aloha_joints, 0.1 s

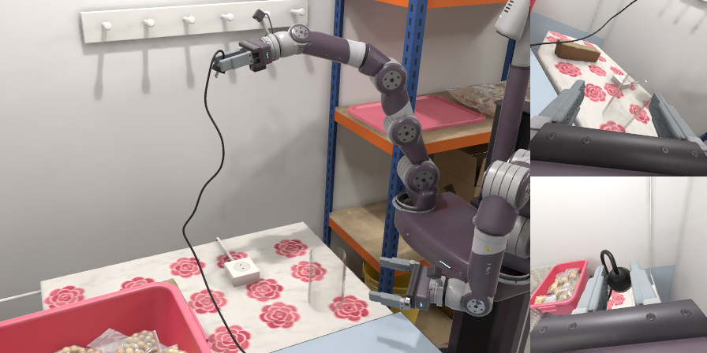R joints 21 24 -16 67 43 34 138, 629 -311 647, 98 4 -18, 4 -100 0, 34. L joints 25 -3 71 110 -73 -85 -159, 386 103 186, 66 -75 -7, -69 -65 32, 94. Torso joints 573. Camera 1070 984 979, -36 -83 -43, -92 40 0
[0.428, -0.052, 1.244, 1.921, -1.275, -1.492, -2.783, 1.00, 0.359, 0.415, -0.278, 1.171, 0.749, 0.595, 2.407, 0.36, 0.573]

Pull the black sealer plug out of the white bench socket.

[0.428, -0.052, 1.244, 1.921, -1.275, -1.492, -2.784, 1.00, 0.359, 0.414, -0.278, 1.172, 0.751, 0.594, 2.406, 0.00, 0.574]
